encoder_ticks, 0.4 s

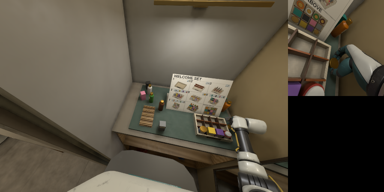R joints 16 35 68 20 -52 8, 490 -558 38, -4 -14 -99, 95 -31 0, 37, tips 15 19 125, 24 71 125, 6 71 125, -10 41 58, -21 40 53. Torso joints 438. Base. Camera 69 10 719, 65 13 -75, 20 -98 0
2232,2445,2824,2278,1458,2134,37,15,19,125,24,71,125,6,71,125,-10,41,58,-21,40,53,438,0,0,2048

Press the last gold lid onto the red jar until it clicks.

2105,2532,3090,2292,1311,2291,22,16,28,123,23,65,124,6,66,124,-10,42,56,-21,41,51,438,0,0,2048
